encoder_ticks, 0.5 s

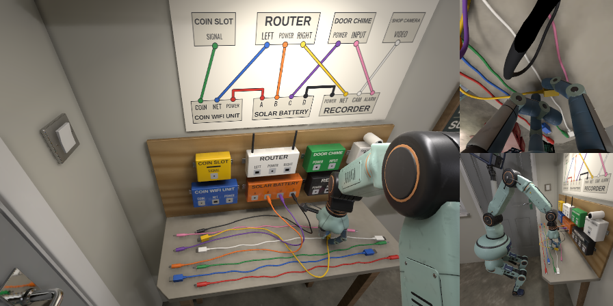R joints 20 28 102 3 38 44, 453 -184 782, 2 -5 -100, 41 -91 5, 29, tips 0 29 102, 17 9 147, -17 9 147. Torso joints 159. Base. Head -8 34. Camera 69 198 1428, 82 -11 -56, -13 -99 0
2277,2367,3204,2083,2475,2545,29,0,29,102,17,9,147,-17,9,147,159,0,0,2048,1962,2436

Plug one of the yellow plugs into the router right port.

2297,2319,3154,2085,2577,2481,29,0,29,102,17,10,147,-17,10,147,159,0,0,2048,1963,2437
